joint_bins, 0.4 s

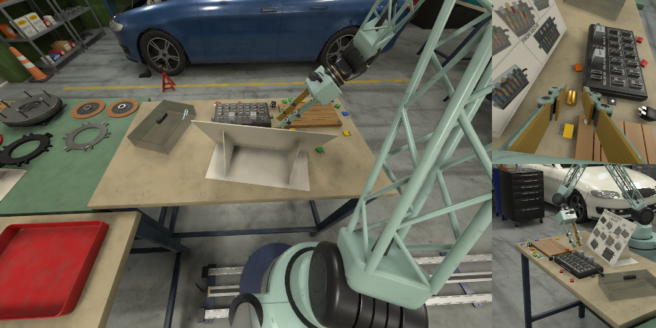R joints 18 32 117 46 57 35, 657 8 79, -2 64 -77, 100 3 1, 37. Torso joints 24. Camera 52 206 583, 58 -3 -82, -4 -100 0

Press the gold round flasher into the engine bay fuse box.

128 128 128 126 126 130 54 128
